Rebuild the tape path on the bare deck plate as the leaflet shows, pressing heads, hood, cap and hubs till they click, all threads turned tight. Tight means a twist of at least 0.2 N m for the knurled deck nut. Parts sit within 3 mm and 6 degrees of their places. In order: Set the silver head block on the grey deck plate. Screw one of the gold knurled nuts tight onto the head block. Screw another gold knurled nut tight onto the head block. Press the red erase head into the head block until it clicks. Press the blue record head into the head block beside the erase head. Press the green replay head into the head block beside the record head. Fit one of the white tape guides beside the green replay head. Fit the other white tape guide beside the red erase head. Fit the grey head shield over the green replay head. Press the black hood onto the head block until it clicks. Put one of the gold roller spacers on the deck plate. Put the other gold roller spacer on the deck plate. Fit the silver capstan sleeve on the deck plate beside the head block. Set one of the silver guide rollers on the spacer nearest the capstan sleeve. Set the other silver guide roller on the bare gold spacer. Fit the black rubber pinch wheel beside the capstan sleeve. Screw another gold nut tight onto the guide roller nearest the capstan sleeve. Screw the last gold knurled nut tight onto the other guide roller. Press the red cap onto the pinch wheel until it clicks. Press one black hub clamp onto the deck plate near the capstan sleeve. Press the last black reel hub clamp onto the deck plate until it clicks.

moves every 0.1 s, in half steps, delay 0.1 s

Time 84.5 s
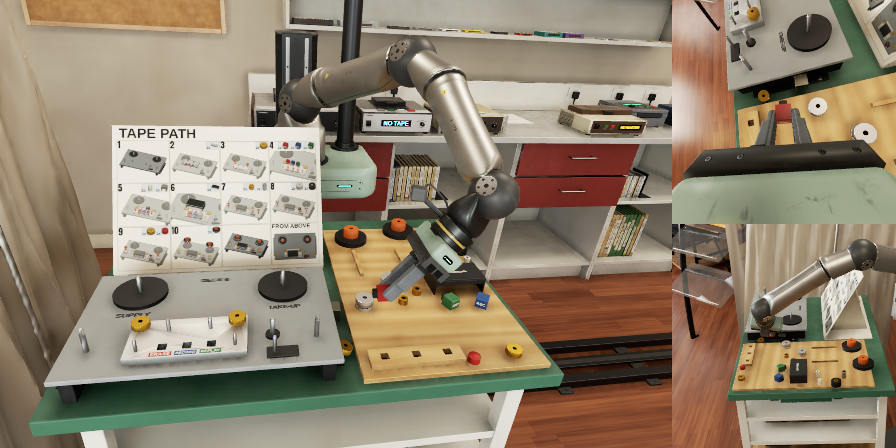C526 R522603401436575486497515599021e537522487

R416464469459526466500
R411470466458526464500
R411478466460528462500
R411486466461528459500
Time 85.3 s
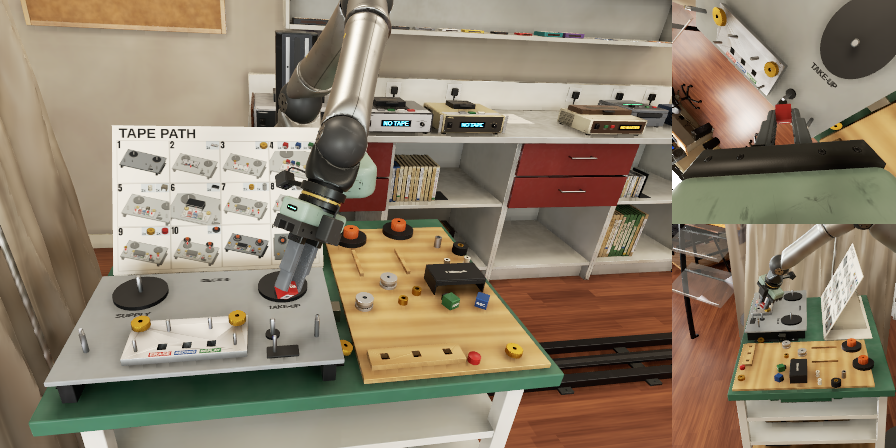C526 R482594386473586456558551564021e512496488

R411504466473528452500
R413504467474528454500e359490481
R420506469476524455500e357500488
R427508472481520456500e350512492
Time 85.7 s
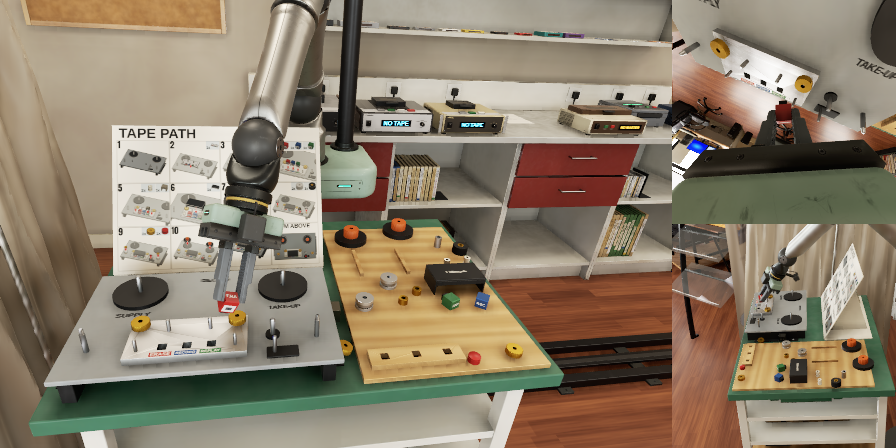C526 R462595379491581442585536538021e483491483

R427512472483520455500e341526499
R427518472484520455500e335544505
R436520473486516460500e348556509
R459526481490508474500e392552507
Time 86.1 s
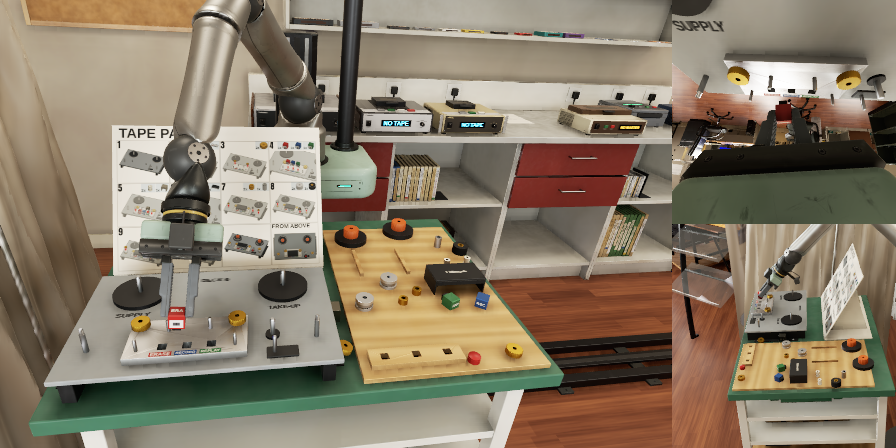C526 R446598373507574433598509519021e451497482

R483526491494504487500e438540502
R499514496496500495500e471520500
R500504500
hold
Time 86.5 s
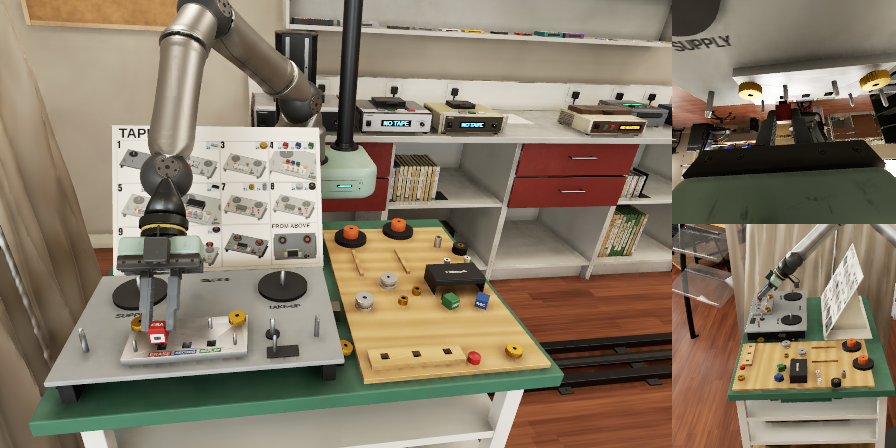C526 R442602371511570430599500516021e435505483

hold
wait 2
R501502498
R501506498502500499500
R502510499
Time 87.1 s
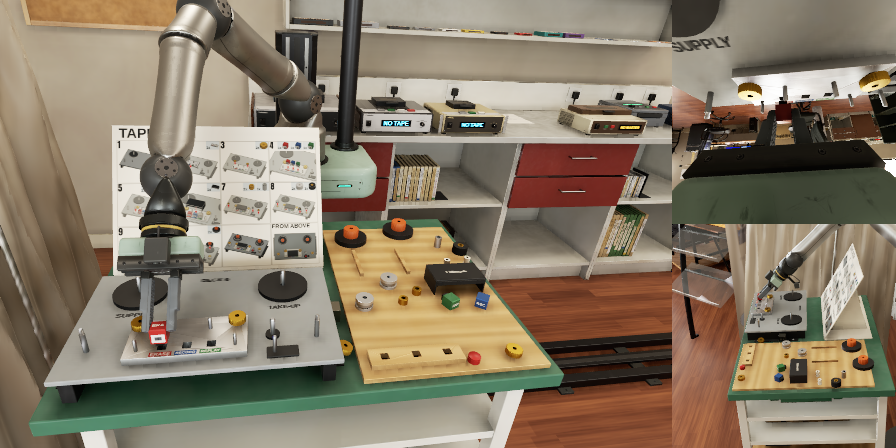C526 R442603371512570430599500517021e435505483

R502510499
R500510500
R500514500
R500514500
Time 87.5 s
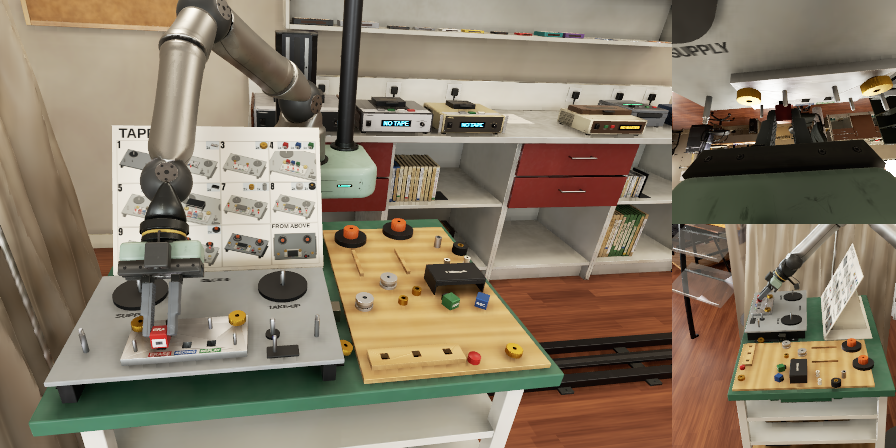C526 R442604371512571430599500517021e435506482

R500514500
hold
hold
R502516499
R502522499
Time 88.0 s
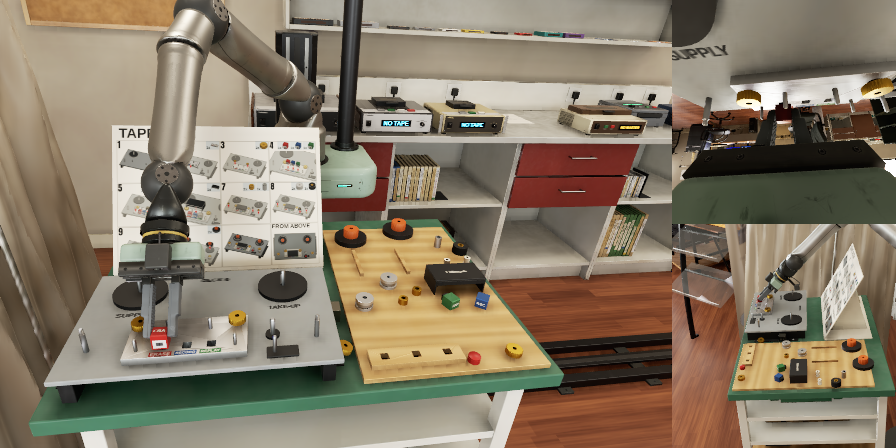C526 R442605371512570430599500517021e433507482

R499524498
R499522498
R500520500502500501500
R500518500
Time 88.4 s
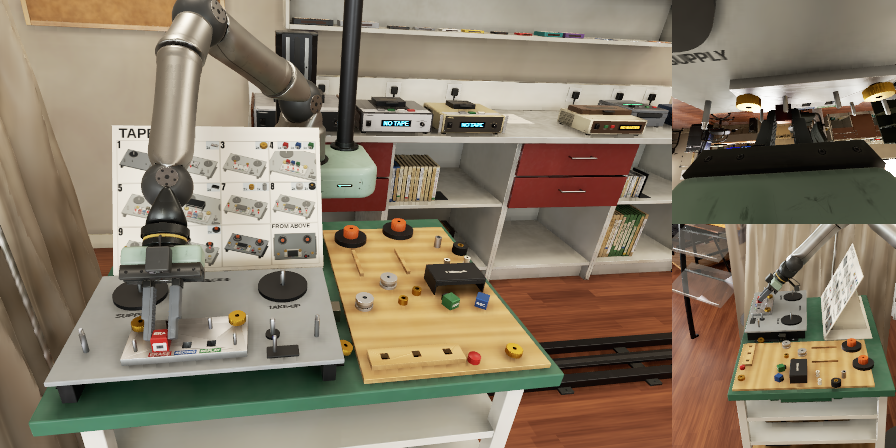C526 R442606370512570430599500517021e432508482

R500508500
R500498500
R500496500
hold
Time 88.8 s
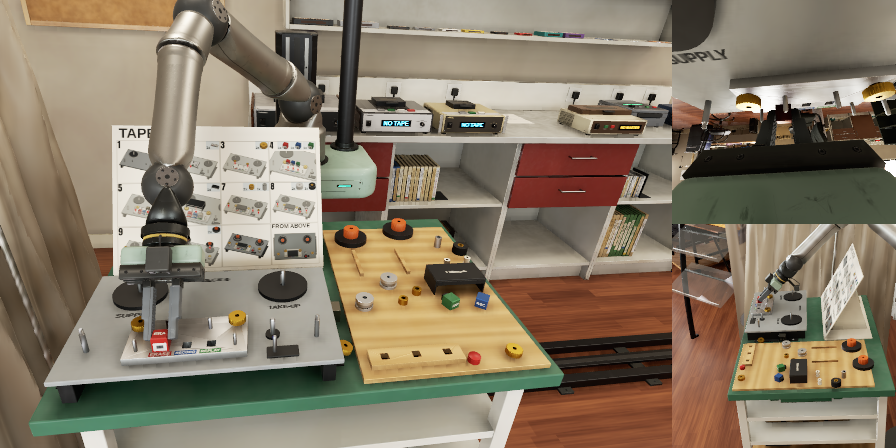C526 R442606370512571430599500517021e434507482

hold
R500496500500500500510
hold
hold
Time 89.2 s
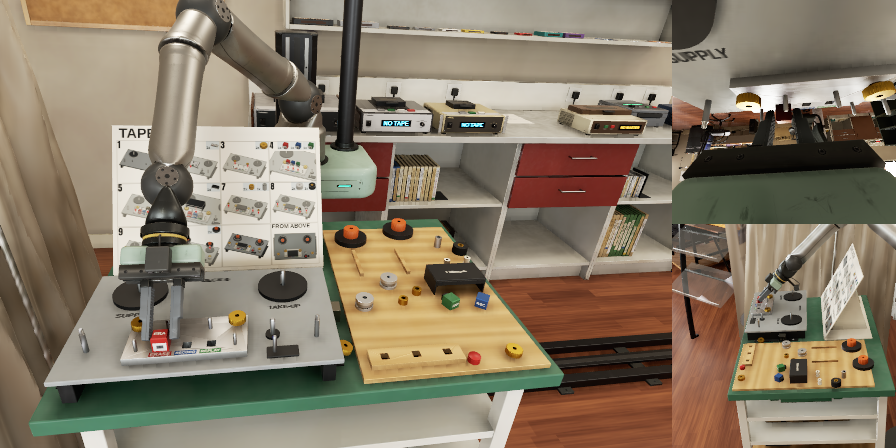C526 R442605370512571431599500517031e435507481

hold
hold
R500500500500500500492
hold
hold
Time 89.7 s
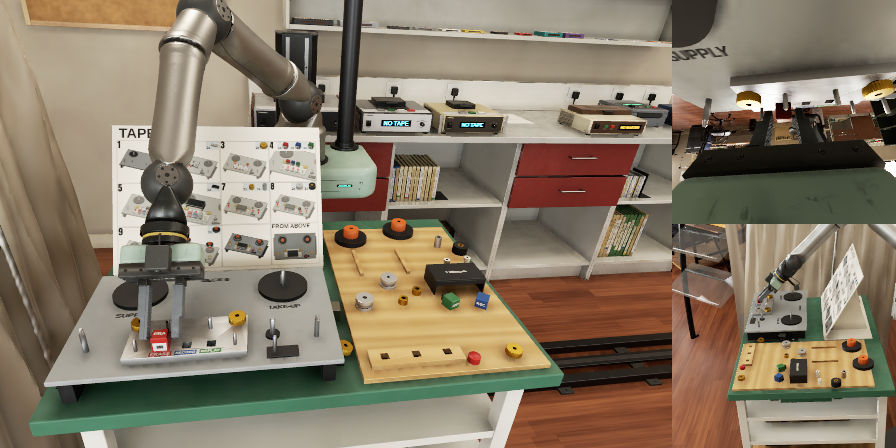C526 R442605370512571431599500517023e435506481

hold
hold
R501490502
R500478506
R499464511
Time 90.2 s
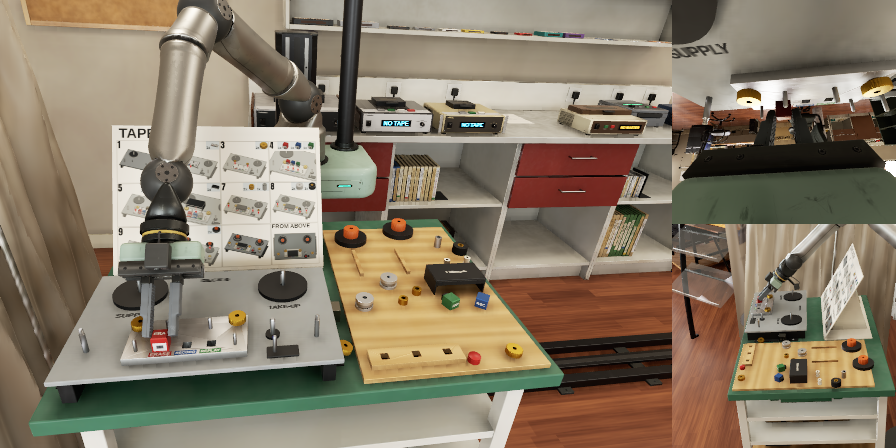C526 R442603371512571431599500517023e436504482

R497456511
R498460509
R500472506
R499488502
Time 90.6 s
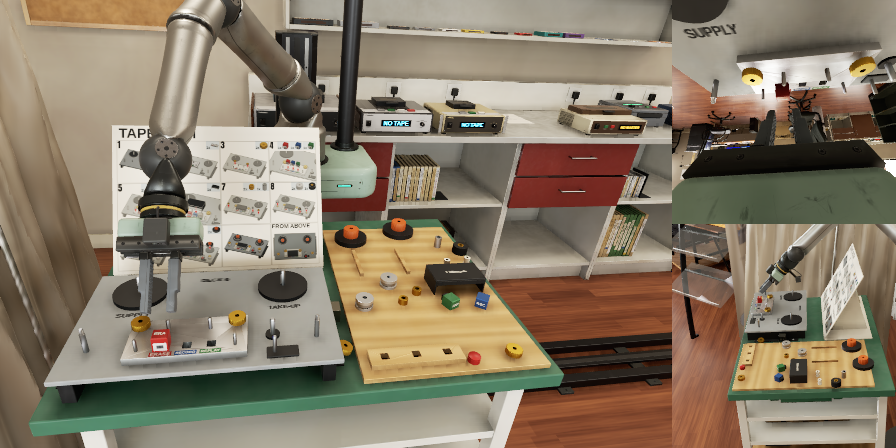C526 R442595373512571430599500517023e439499485

R500496500
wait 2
B500501500
B500508500
B500521500
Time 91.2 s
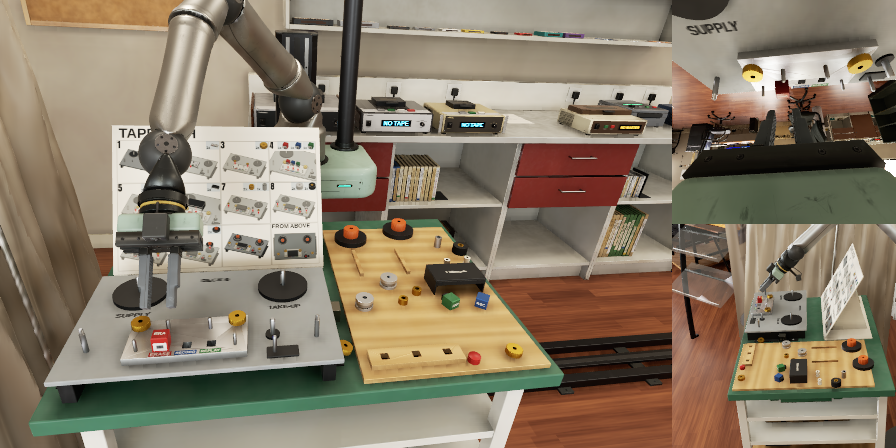C526 R442594373512571431599500517023e441498486

B500536500
B500547500
B500554500
B500557500
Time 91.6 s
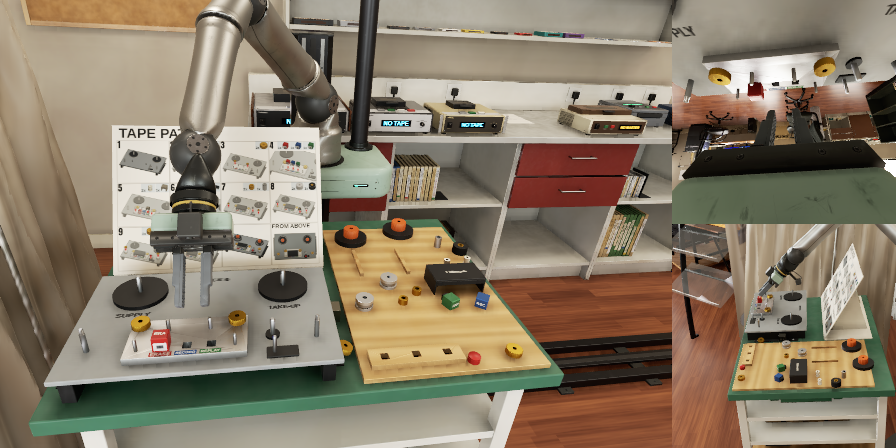C526 R456594376512571431599500517023e454498488

B500556499
B500549499
B500539500
B500526500
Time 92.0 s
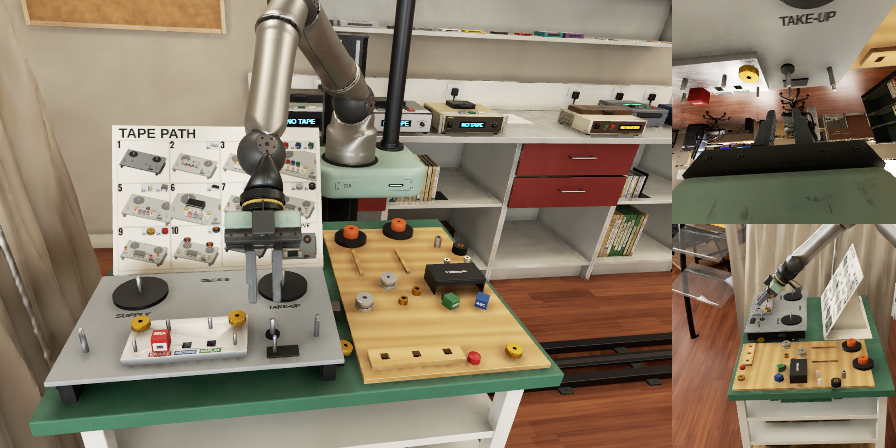C526 R480594380511571431599500517023e478498492

B500511500
hold
hold
hold
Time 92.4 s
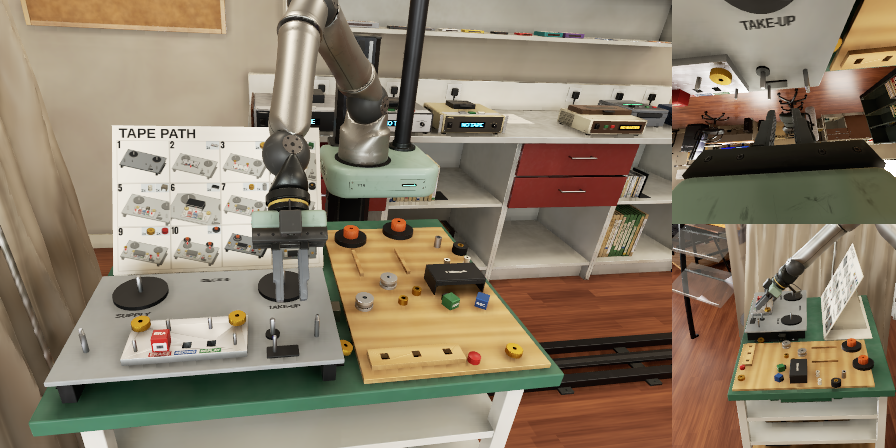C526 R487594381511571431599500516023e485498493

hold
hold
R514502504504490507512
R533504511511478516500
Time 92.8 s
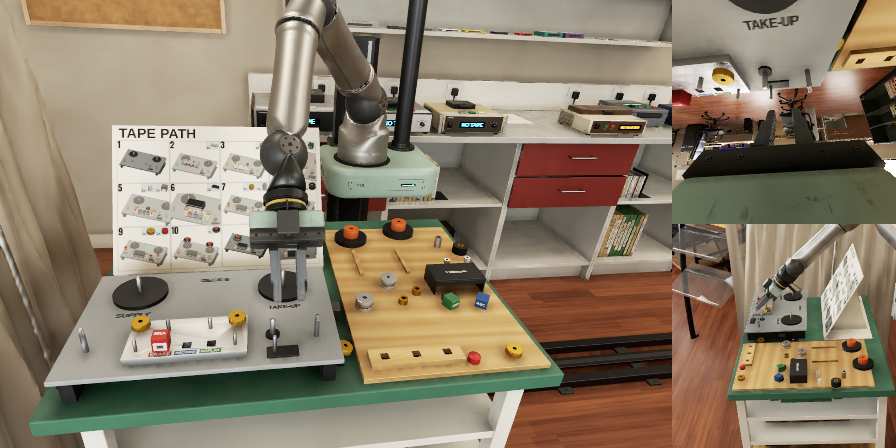C526 R486594381512571431598501518023e485498493

R553504518519464523500
R568502524524452531500
R577504527526442532500
R577504529527438529500
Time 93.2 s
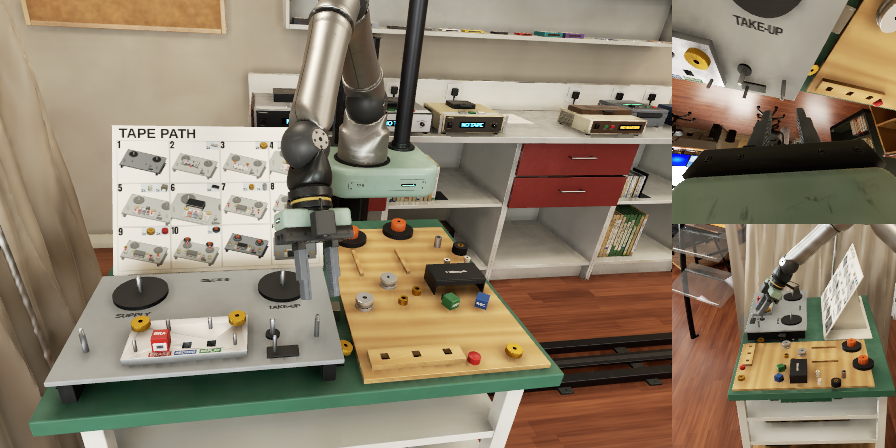C526 R502595386517585450583516554035e505494489

R577504529526434526500
R580504531527432521500
R580504531525430515500
R580504531524430510500
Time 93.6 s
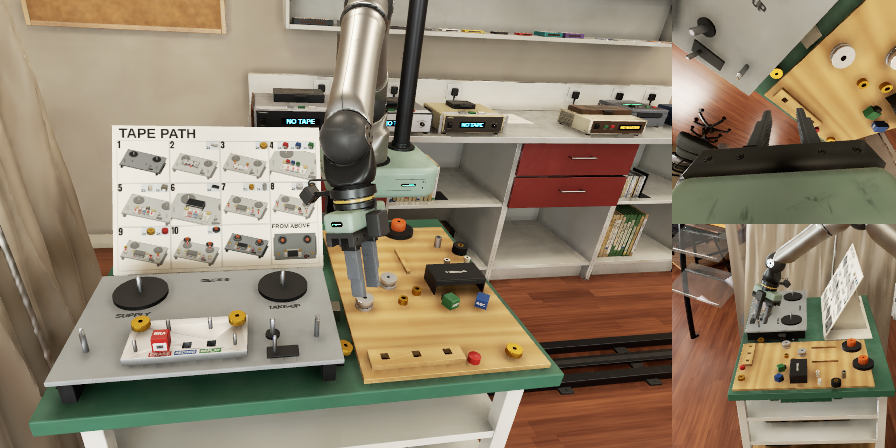C526 R517596392520595475547514587035e513496486

R580502531524430503500
R582502530524428497500
R579506529523428493500
R580510531521430487500
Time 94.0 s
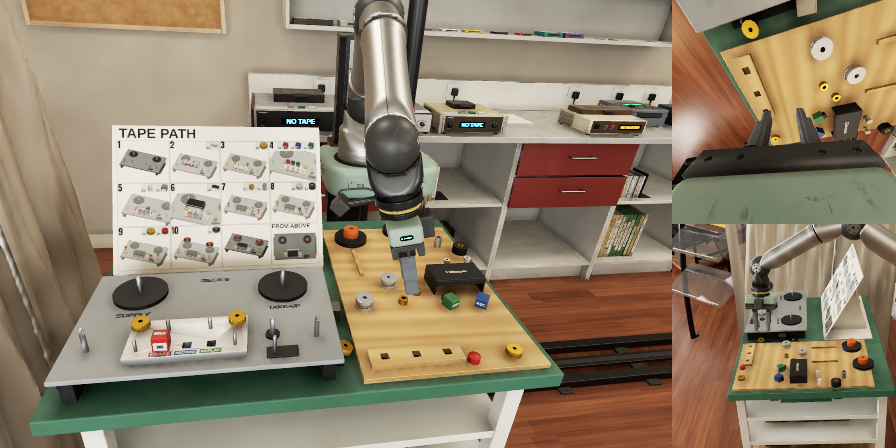C526 R537597400524597508486495599035e519505479

R580514531520430482500
R578518531520432477500
R580524531519434473500
R579532529518436468500
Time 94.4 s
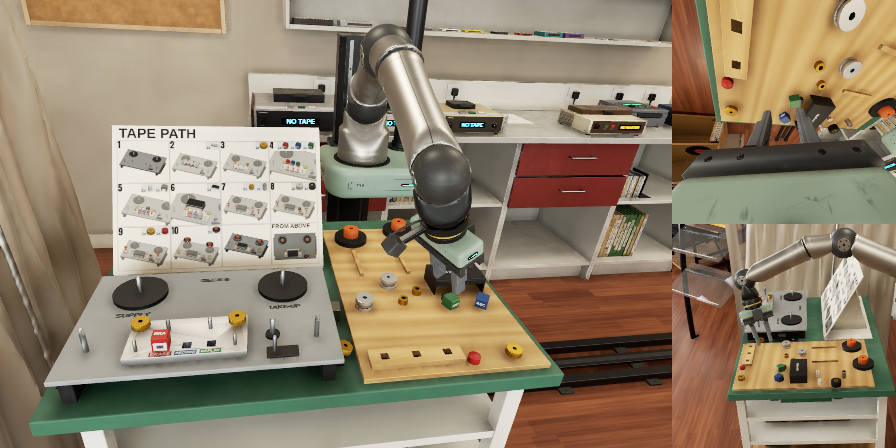C526 R553600406527590534442488580035e522517472

R576538532517442466500
R568542534516452468500
R549538531510470478500
R526532524503488491500
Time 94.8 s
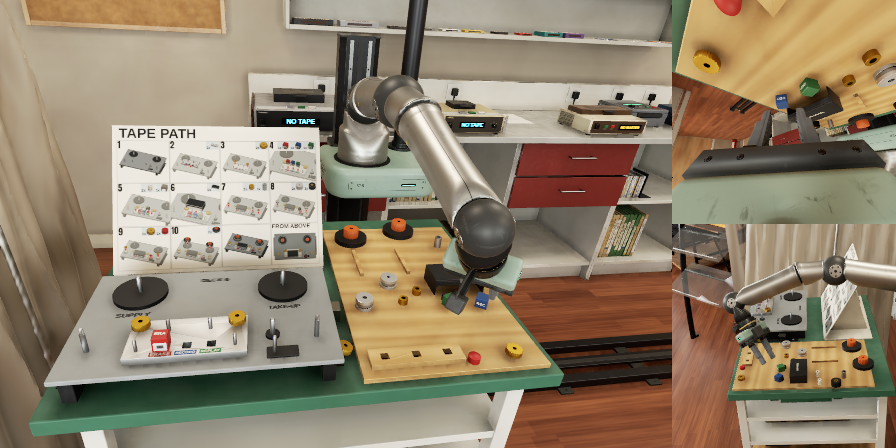C526 R570609414529577556412499547035e530540465

R510518514501496498500
hold
hold
hold
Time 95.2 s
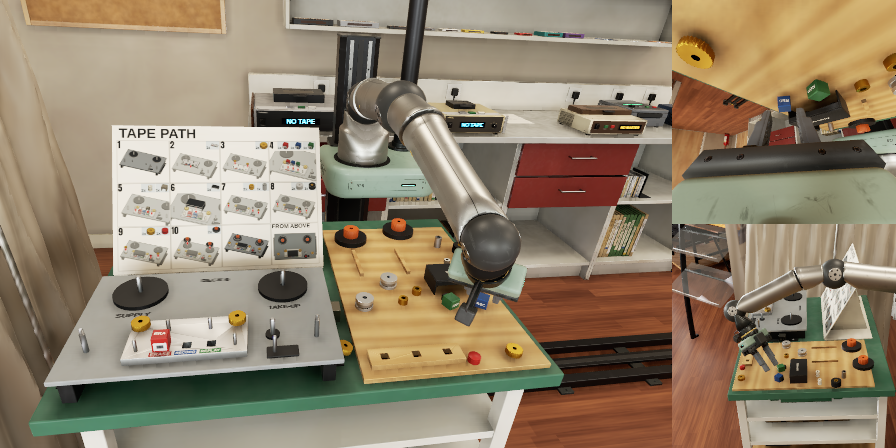C526 R571611416529577557411500546035e531540465

hold
hold
hold
R498500499
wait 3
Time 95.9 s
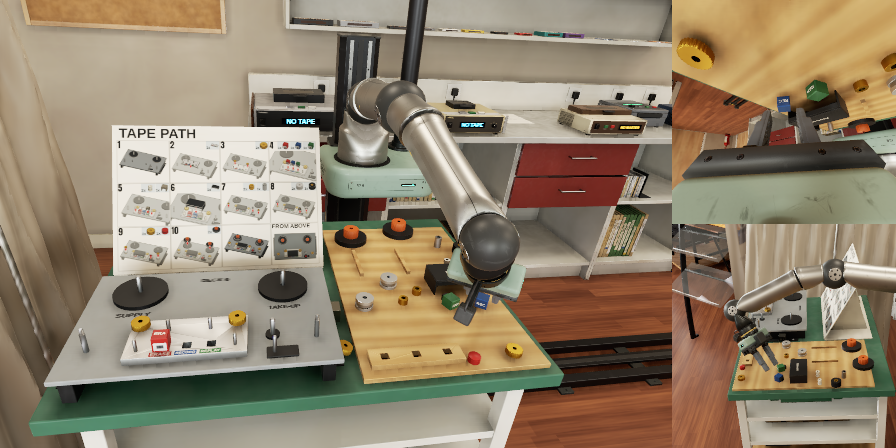C526 R570611415529577557411500546035e531540465

R505510509
R509520516499500498500
R510524520
R510526520
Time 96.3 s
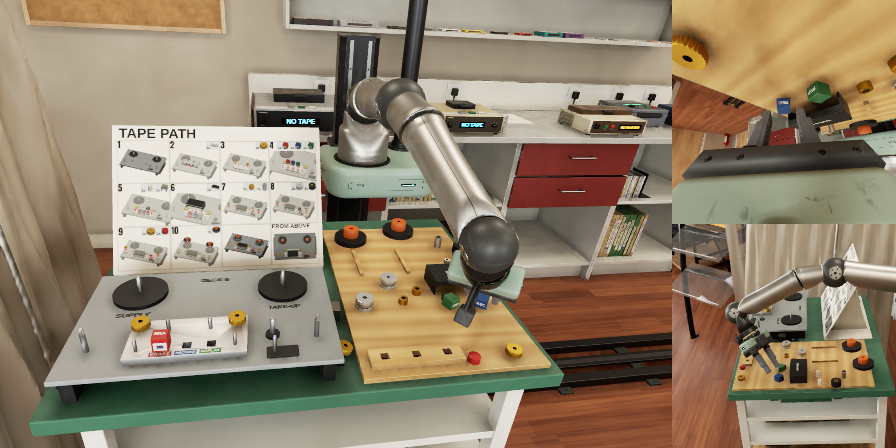C526 R572614418530576557411500546035e530538466

R510524518e492496500
R508520514
R502512508
hold
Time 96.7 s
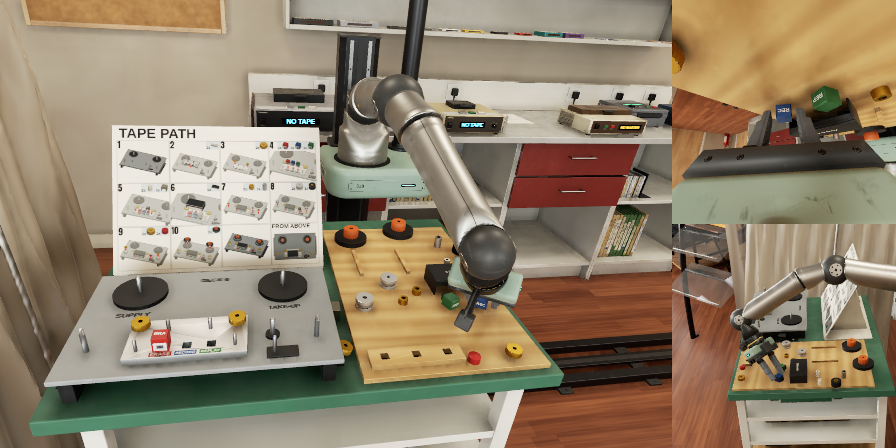C526 R574619421530576557411500546035e529538466

R500500500
hold
R500500500500500500475
R500500500
hold
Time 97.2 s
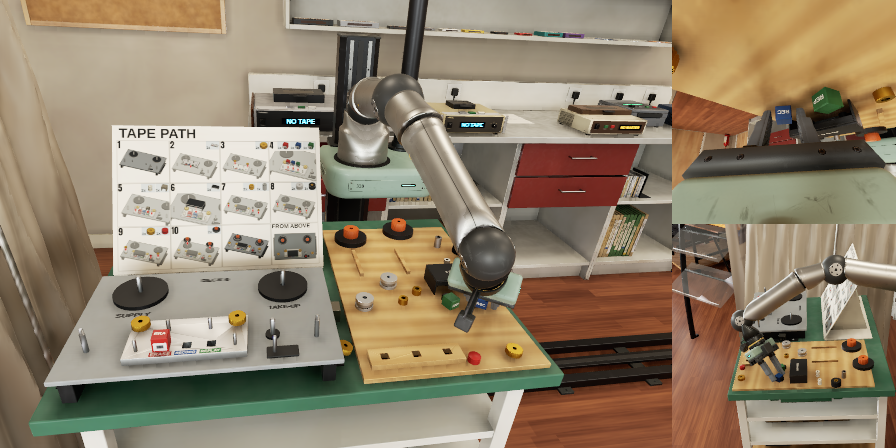C526 R574620421530577557411500546030e529537466

hold
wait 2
R500482500
R500464500
R498452499
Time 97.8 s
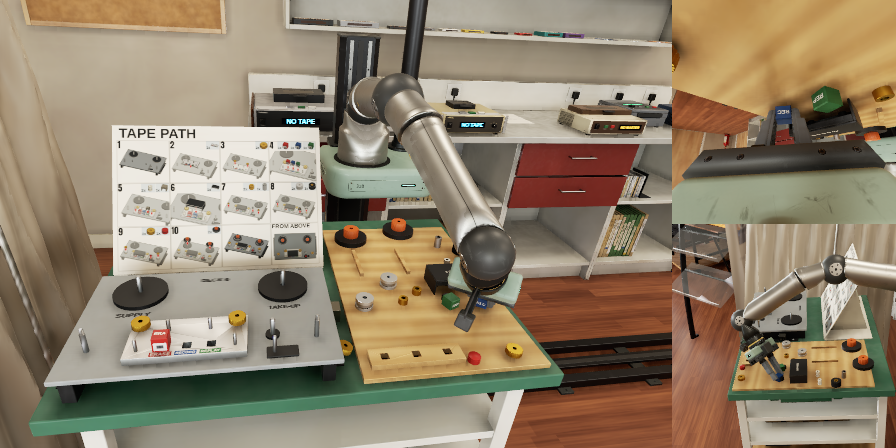C526 R574617421530577557411500546021e529535466

R493448496498500501500
R469446486487498500500
R441448478477494499500
R421452471470494498500
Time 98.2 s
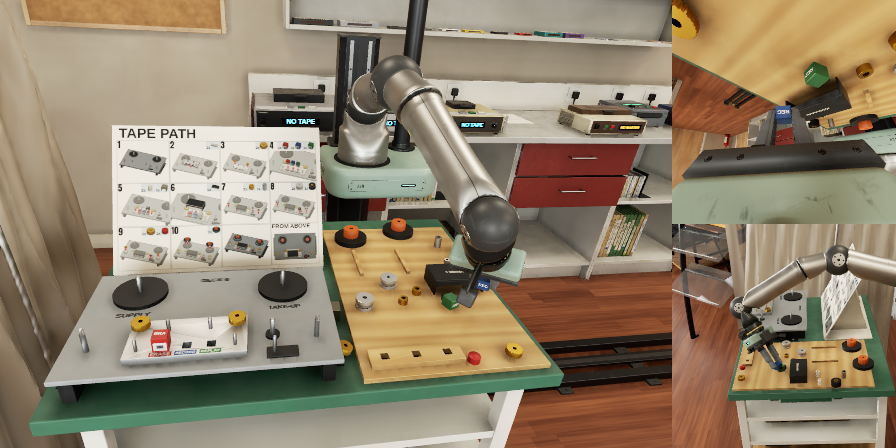C526 R571607420529579554411502545021e527527468

R413460465466492500500
R408466463465492500500
R408470463465492500500
R408476463465490500500
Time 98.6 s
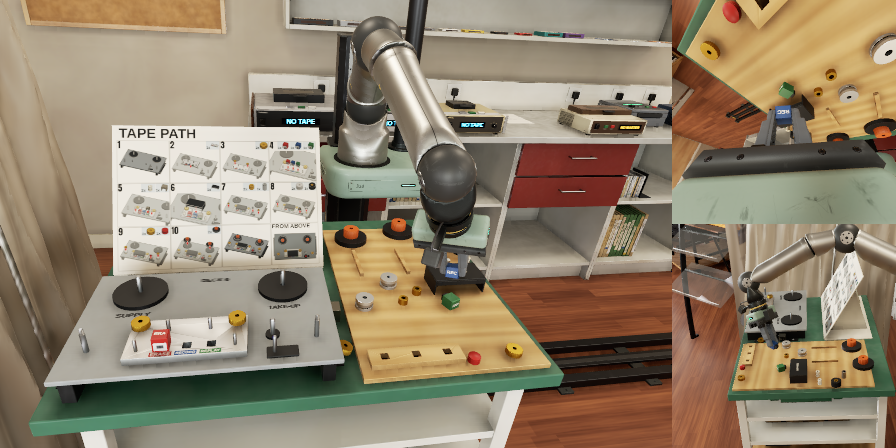C526 R552598413528590534409514538021e516512475

R408480463465490502500
R408486463465492502500
R408488463465492502500e450472527
R408492463466490504500e450478527
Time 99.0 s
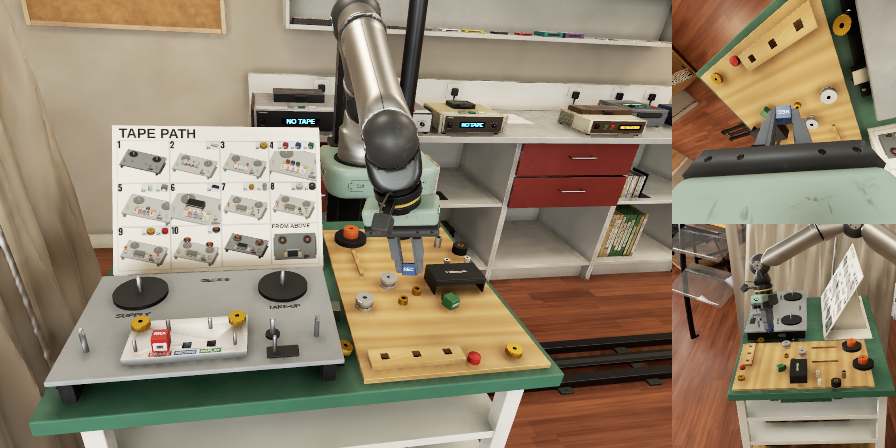C526 R531593404526596510406522526021e506503482

R408496463464490506500e454484526
R410498464464492506500
R408496465466492506500
R406498463466490506500
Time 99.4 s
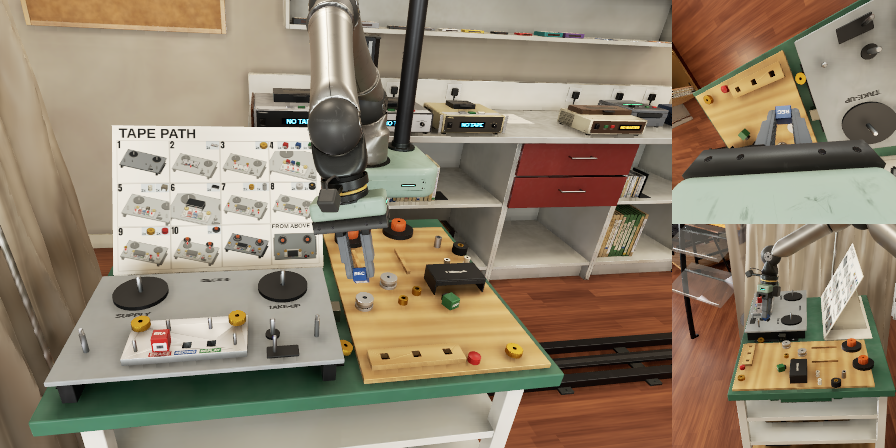C526 R510592396522596486404524513021e495500487

R408500463465490508500
R406502463465492508500
R408502465465492508500
R406502463465492510500
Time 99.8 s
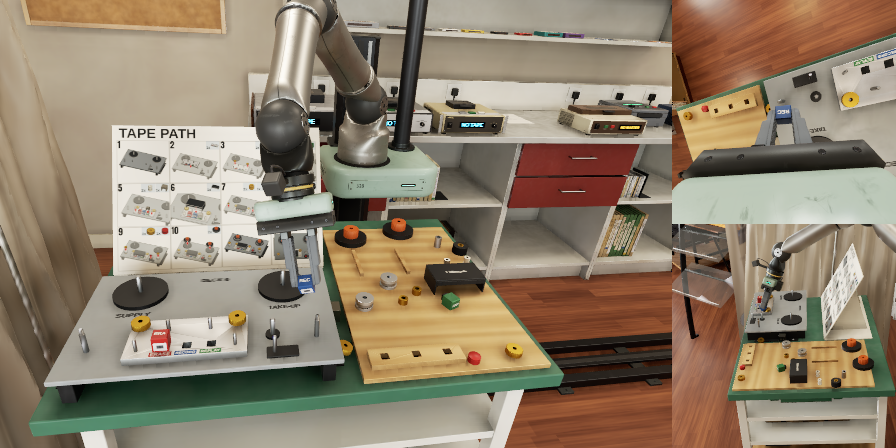C526 R489592387519591462402520500021e484501492

R408504465465492510500
R408506465465494510500
R408508465465494510500
R411510466465494510500
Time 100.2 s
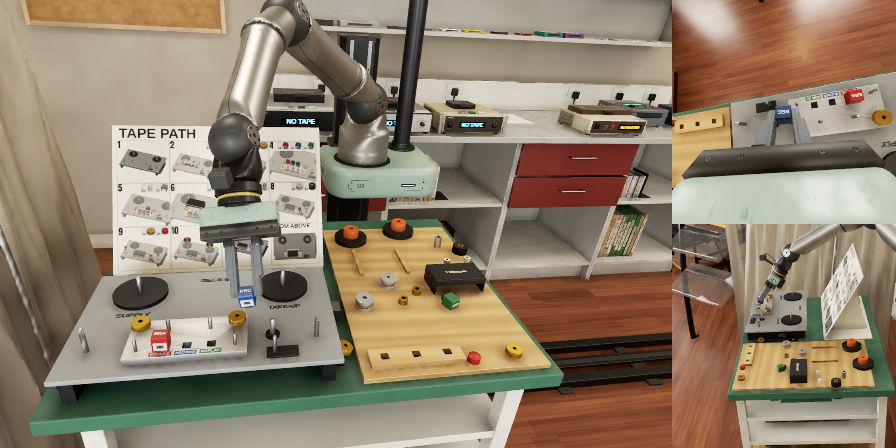C526 R468593379515579441401511489021e470508495

R418516470470496511500
R446524479479496508500
R474530489488498503500
R491520497
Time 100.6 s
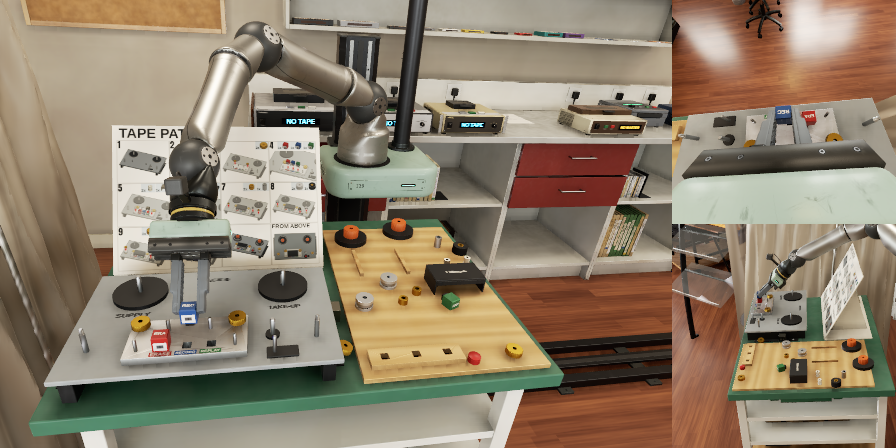C526 R451597373513566426401500484021e456522498

hold
R502502499
hold
R500502500
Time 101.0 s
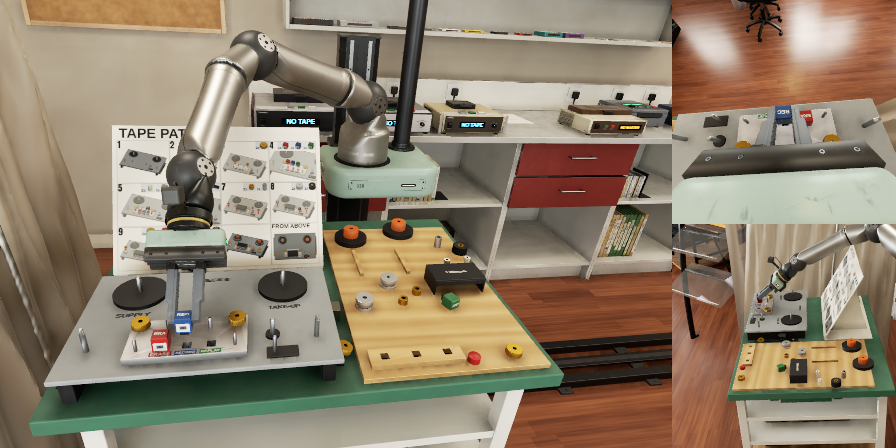C526 R450599372512564424401500484021e455525499

R500504500
R502510499
R502512499
R502510499
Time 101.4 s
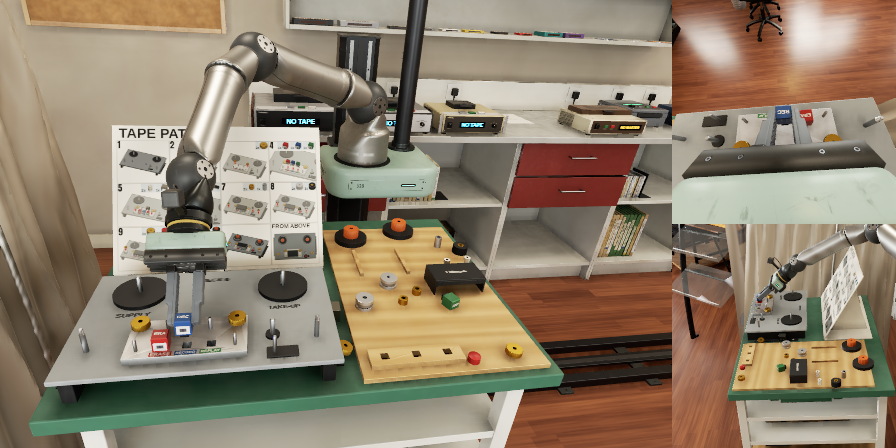C526 R450601372512564425401500484021e454525498

R499510498
R499510498
R499510498502500499500
R502510499
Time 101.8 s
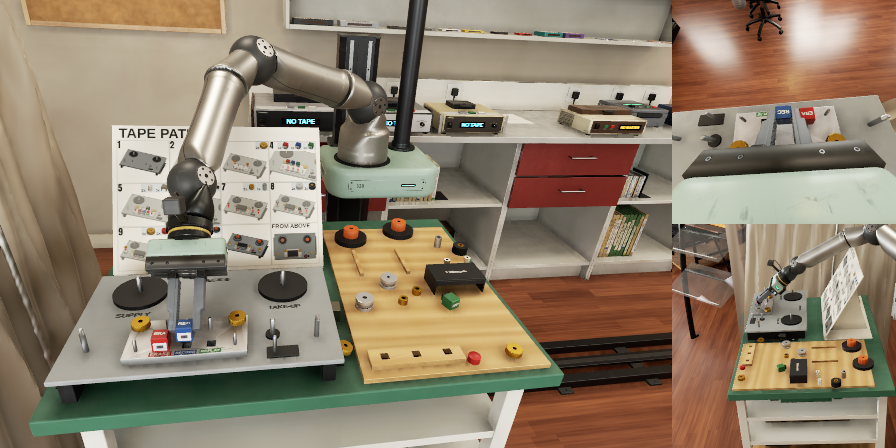C526 R450603372512565425401500484021e454527497

R502512499
R500512500
R500514500
R500516500
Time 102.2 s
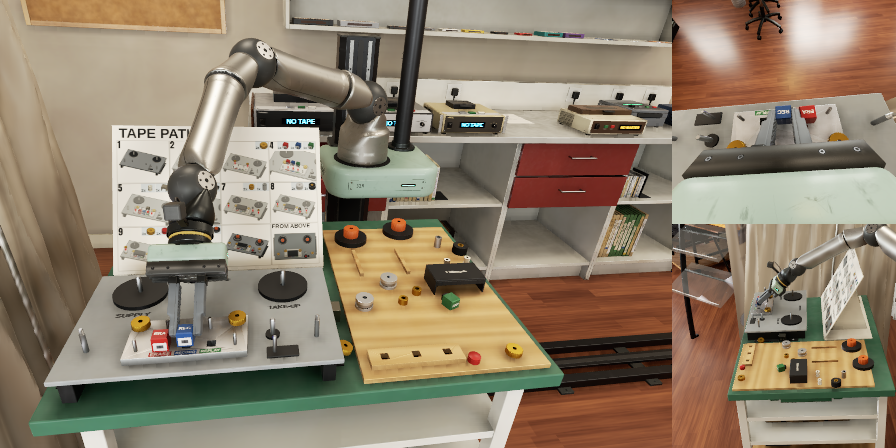C526 R450605372512565425401500484021e454528497

hold
R499500498500500500500
hold
hold
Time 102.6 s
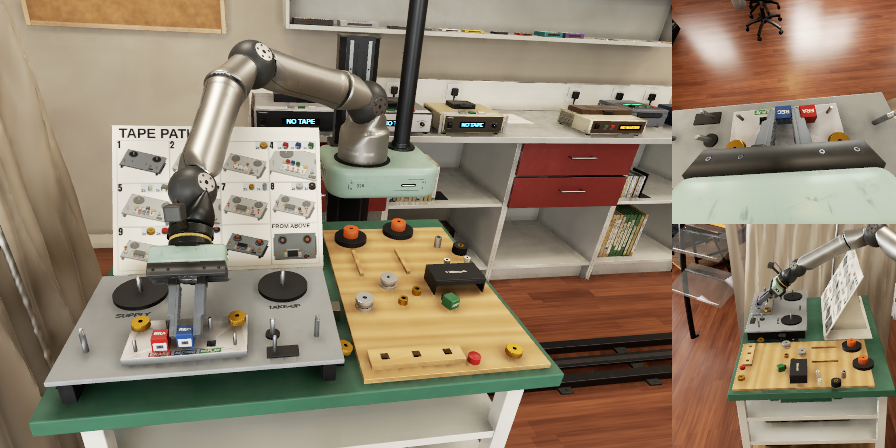C526 R450605372512564424401500484021e454529497

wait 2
R500500500500500500500
R500502500
R500512500502498501500
R500520500
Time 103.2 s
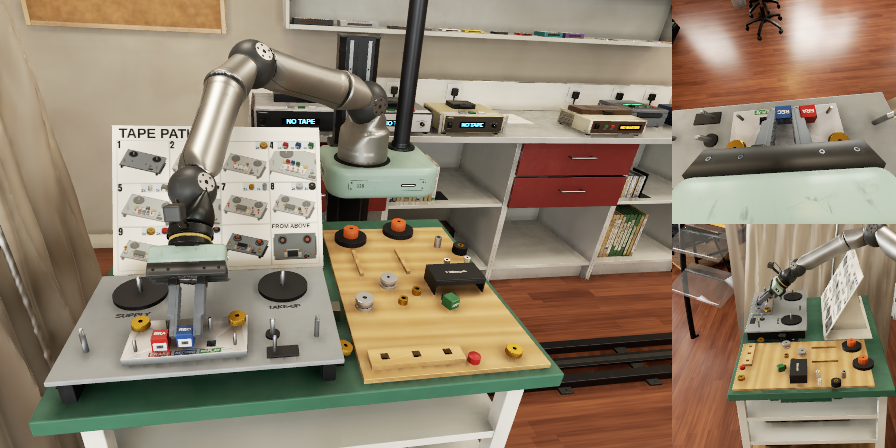C526 R450605372512565425401500484021e454529497

R500524500
R500526500
hold
R500516500
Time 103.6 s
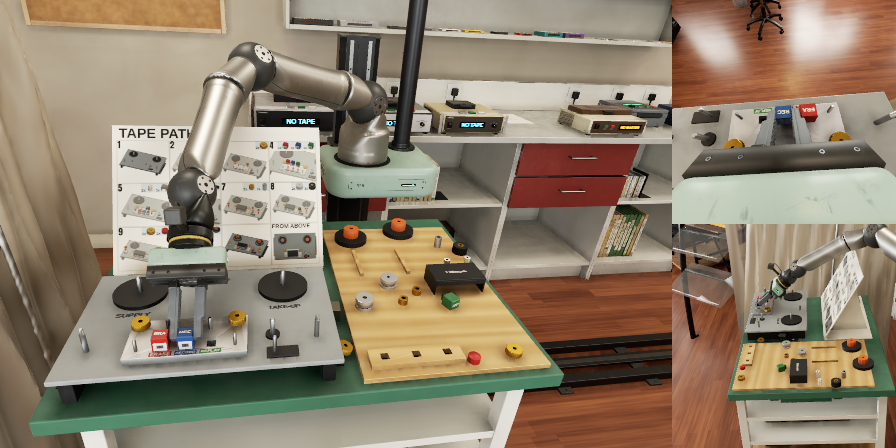C526 R450607372513564424401500483021e453530497

R500504500
R500496500
R500494500
hold
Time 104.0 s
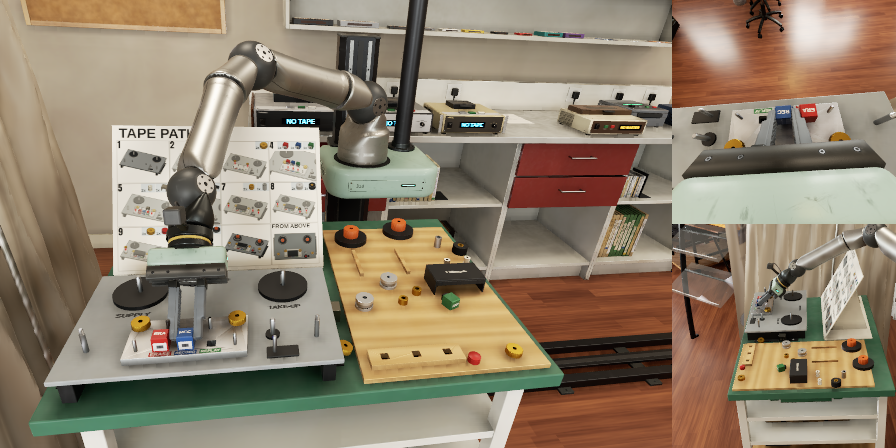C526 R450606372513566426401500483021e454529497

hold
R500500500500500500500
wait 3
R500500500500500500510
hold
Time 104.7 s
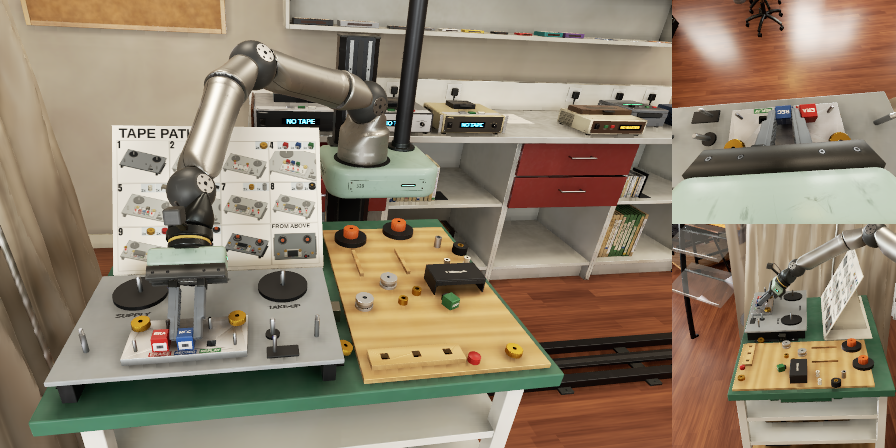C526 R450606372513566426401500483021e455529496

hold
hold
hold
R496500501498500501493
hold
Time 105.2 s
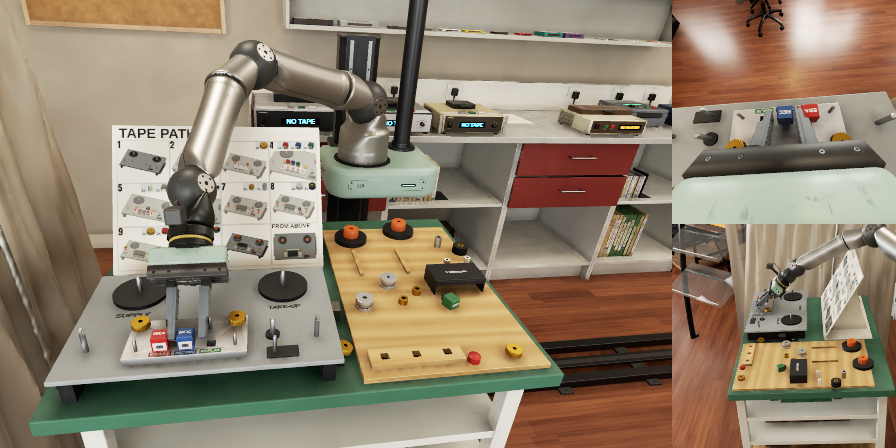C526 R451606372513566426401500483030e455529496

hold
R502502499
hold
hold
hold
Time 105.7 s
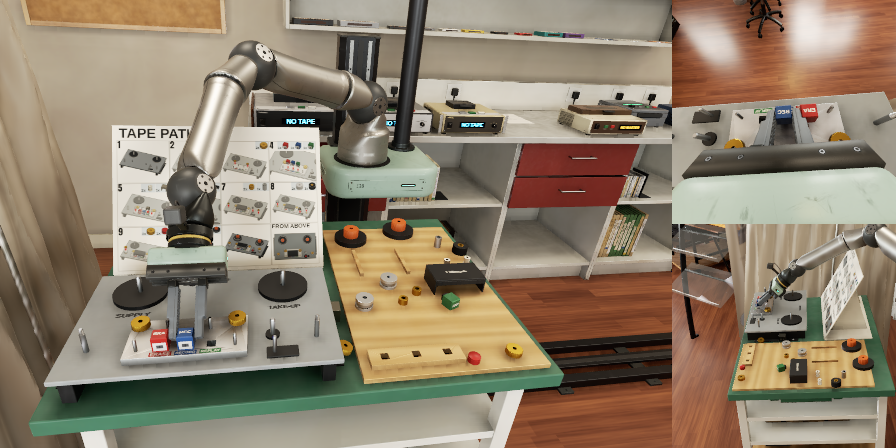C526 R450606372513565425401500483023e454529497

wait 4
R501482504
R500462508
R500452513
R506454515503504497500
